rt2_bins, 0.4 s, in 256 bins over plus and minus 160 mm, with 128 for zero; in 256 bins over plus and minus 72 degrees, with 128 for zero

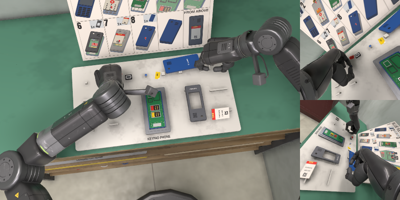R 571 -173 86, 0 1 -100, 26 97 1, 2, tips 17 34 106, 19 59 108, 6 43 74, -10 40 66, -21 39 60. L 581 113 22, 1 8 -100, -100 -1 -1, 0, tips 17 -35 106, 19 -55 108, 7 -43 68, -10 -41 61, -21 -40 55. Base. Camera 250 44 892, 30 -3 -95, -13 -99 -1

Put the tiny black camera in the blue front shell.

0 128 128 128 128 128 128 249 128 128 128 128 128 128 128 128 128 128 128 128 128 128 128 119 121 128 101 128 127 255 128 128 128 128 128 128 128 128 128 128 128 128 128 128 128 128 128 128
